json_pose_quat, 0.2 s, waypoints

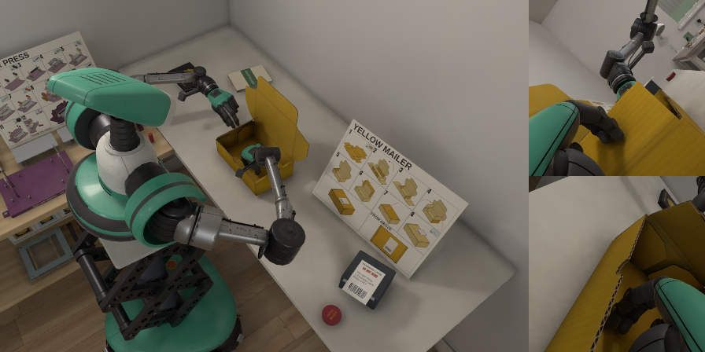R 440 -4 818, 15 3 -99, -1 100 3, 25, tips 14 28 123, 24 67 124, 6 70 125, -10 40 65, -22 39 58. L 465 169 891, 14 -67 -73, 11 74 -66, 75, tips 15 3 125, 23 -84 125, 6 -90 125, -10 -40 66, -21 -39 60. Base. Camera -102 -839 2061, 35 50 -79, 81 -58 -1
{"right": {"position": [0.440, -0.004, 0.818], "rotation": [0.078, -0.003, 0.997, 0.013], "gripper": 0.025, "thumb": [0.014, 0.028, 0.123], "index": [0.024, 0.067, 0.124], "middle": [0.006, 0.070, 0.125], "ring": [-0.010, 0.040, 0.065], "little": [-0.022, 0.039, 0.058]}, "left": {"position": [0.465, 0.169, 0.891], "rotation": [0.084, 0.025, 0.930, -0.356], "gripper": 0.075, "thumb": [0.015, 0.003, 0.125], "index": [0.023, -0.084, 0.125], "middle": [0.006, -0.090, 0.125], "ring": [-0.010, -0.040, 0.066], "little": [-0.021, -0.039, 0.060]}, "base": [0.000, 0.000, 0.000]}

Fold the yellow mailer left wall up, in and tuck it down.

{"right": {"position": [0.441, -0.007, 0.804], "rotation": [0.075, -0.002, 0.997, 0.008], "gripper": 0.031, "thumb": [0.015, 0.024, 0.124], "index": [0.024, 0.070, 0.125], "ring": [-0.010, 0.040, 0.064], "little": [-0.021, 0.039, 0.058]}, "left": {"position": [0.461, 0.142, 0.888], "rotation": [0.083, 0.026, 0.926, -0.367], "gripper": 0.068, "thumb": [0.015, 0.000, 0.124], "index": [0.023, -0.079, 0.125], "middle": [0.006, -0.085, 0.125]}}
